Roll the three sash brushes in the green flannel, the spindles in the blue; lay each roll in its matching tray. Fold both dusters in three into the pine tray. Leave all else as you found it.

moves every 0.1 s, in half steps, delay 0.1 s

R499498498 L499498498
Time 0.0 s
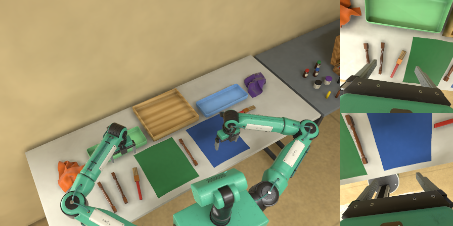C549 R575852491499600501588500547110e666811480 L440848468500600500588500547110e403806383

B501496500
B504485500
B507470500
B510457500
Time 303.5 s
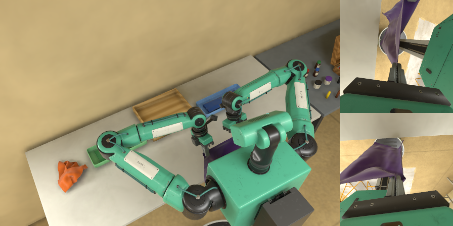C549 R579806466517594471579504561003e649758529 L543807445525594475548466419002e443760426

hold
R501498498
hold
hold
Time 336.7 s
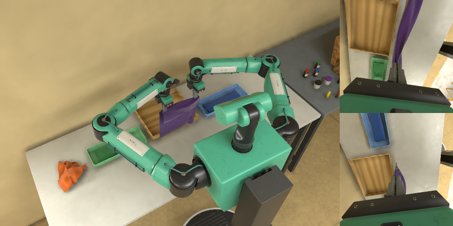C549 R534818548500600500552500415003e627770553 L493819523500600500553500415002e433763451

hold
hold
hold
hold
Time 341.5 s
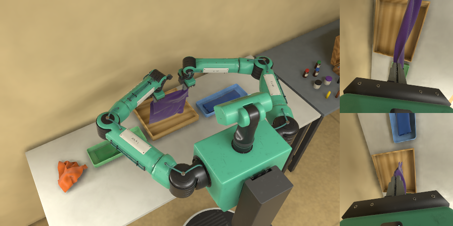C549 R517828574487597522550526417003e618774553 L477829549487597522550526417002e436767456

R474540544511500507500 L474542544512500507500
R472538546510500505500 L472536546510500505500
R472534551510500505500 L471534549508500506500e520518523
R470530551508500506500 L468530552508500506500
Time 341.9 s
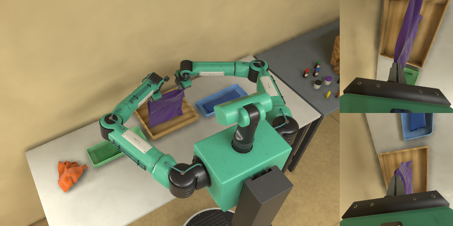C549 R511836584483594528548533419003e613779553 L470837560483594528548533419002e439772460

R470528551508500506500 L470528551510500505500
R470526551508500506500 L469528549509500503500
R469530549508500506495 L469530549507500504500
R470534547507500504500 L471534549508500506500
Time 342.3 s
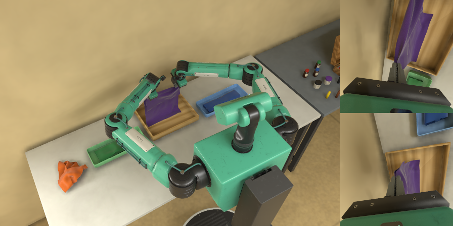C549 R505842594480593532547538420003e606783551 L464843570481593533548538421002e443777464

R473536548509500503500 L472538546508500506500
R474538546510498505500 L474540544508500506500
R474540544510498505500 L474540544510500505500e533530527
R475542541510500505500 L477544541510500505500e535530525
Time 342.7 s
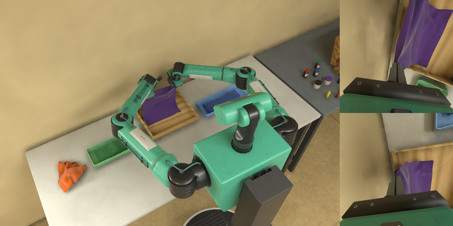C549 R499851604477590538546544423002e598788549 L458852580477590538546544423002e449783469

R478544536510500505500 L478544538510500505500
R482536529508500506500 L482536529508500506500
R489526518506500505500 L489528518506500505500
R496512507505500503500 L496512507
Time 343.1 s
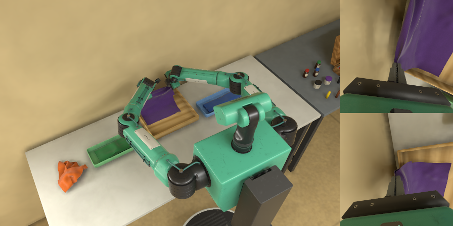C549 R495859611475587542545549425002e591794546 L454860587475587542544549425002e454789473

R500502500502500501500 L500502500
hold
hold
hold
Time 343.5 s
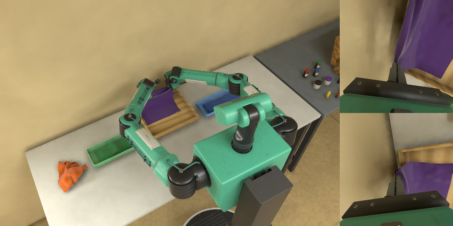C549 R494860611474587543544550426002e591794546 L454861587474587543544550425002e455789473

hold
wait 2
R500482500 L500484500502500499500
R499470504 L499470502
R497462505 L497462503
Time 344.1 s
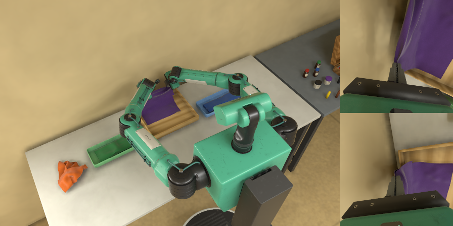C549 R494857612474587543544550426002e590793546 L453858588475587543544550426002e454788473

R497466505 L497466503
R499476502 L499478502
hold
L501498498
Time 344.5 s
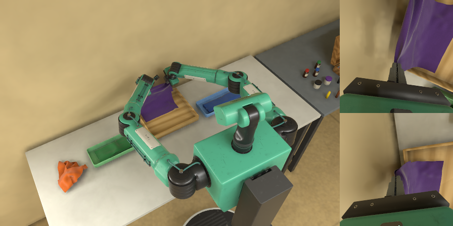C549 R493853613474587543544550426002e590791546 L453854589475587543544550426002e454786474

hold
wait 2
R505498496 L501496496
hold
hold
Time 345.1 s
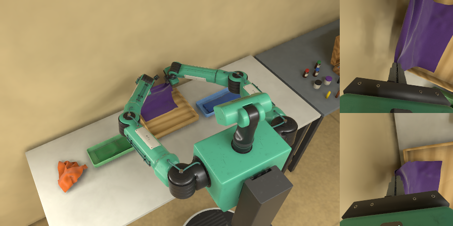C549 R494853613474587543544550426002e590791546 L453854589475587543544550426002e454786473

hold
L501498496
hold
hold
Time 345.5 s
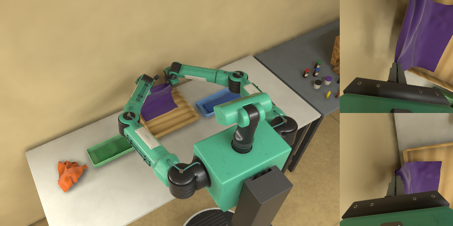C549 R494853613474587543544550426002e590791546 L453854588475587543544550426002e454786473

hold
R501506496 L501506496
R500518494 L500518494
R500534492 L500534492501498502500
R499540490 L498542488
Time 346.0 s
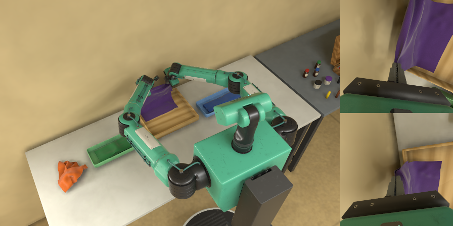C549 R493857612474587543545550426002e589793545 L453858588474586543545550426002e454789473

R502540480502500501500 L504542480503500503500e501518498
R510534472505500503500 L508534472505500503500
R516528464507500504500 L515526466507500504500
R519526461507500504500 L520526463507500504500
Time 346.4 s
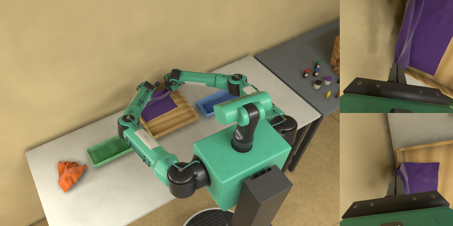C549 R495865607473585546544553427002e593796546 L454866583472584546544554428002e451791470

R519526461507500504500 L518524463506500505500
R520528463506500505500 L518526463506500505500
R519528465506500505500 L519526465507500504500
R521528464506500505500 L519528465507500504500
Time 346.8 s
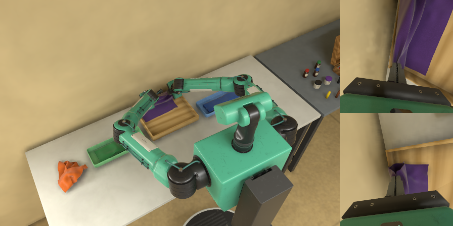C549 R499871600471581550542558430002e601799548 L458872576470581550542558431002e446793465

R521528464506500505500 L521528466506500505500
R519530467507500504500 L519530467506500505500
R518532469507500502500 L518530469507500502500e495518491
R518534469505500503500 L516534470505500503500
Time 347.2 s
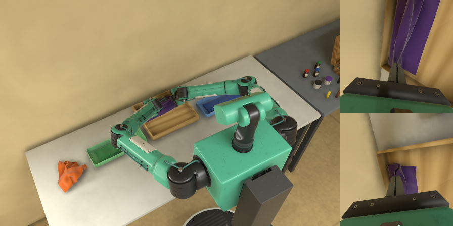C549 R502878593468578554540562433002e606803548 L462879569468578554541563433002e444797462

R514526477503500503500e508514498 L514526477503500503500
R509518483503500503500 L509520483502500501500
R506508492
L503502495
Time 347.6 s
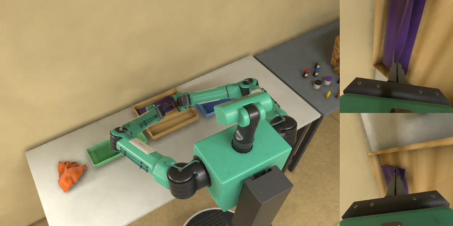C549 R504882590467576555539564434002e608806547 L464883566467577555540564435002e444800460

L501498498
R501498498
L501498498501500502500
hold
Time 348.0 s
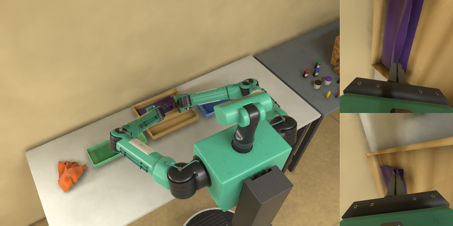C549 R504883590467577555539564434002e608806547 L464883566467576555540564435002e444800461

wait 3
R503498497 L501498498
R505500494502500499500 L502500493502500501500
R506502492504498501500 L505502490
R507502489 L505502488505502503500
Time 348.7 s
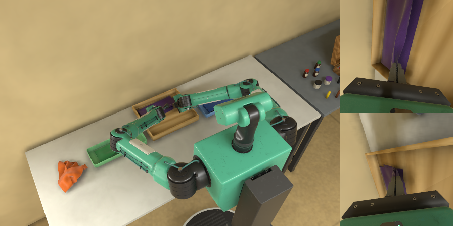C549 R505883590467576556539565435002e609806547 L464884565466576556539565435002e443800460

R507502489505500503500 L505500490
R506500492 L504500493502500501500
hold
hold
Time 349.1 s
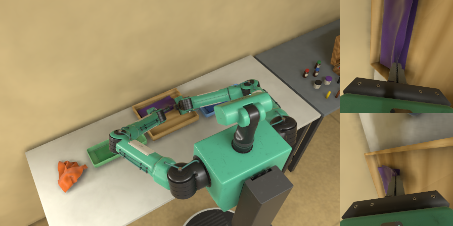C549 R506883588466574558538567436002e611807547 L465884564466574558538567436002e443801459

hold
R499498498
hold
hold
L500498500
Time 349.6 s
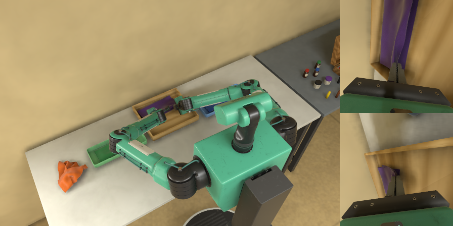C549 R506883588466574558538567436002e610807547 L465884564466574558538567436002e443801459

hold
hold
R501498498500500500510 L501498498501500502510
R503498497500500500508 L503496495500500500508
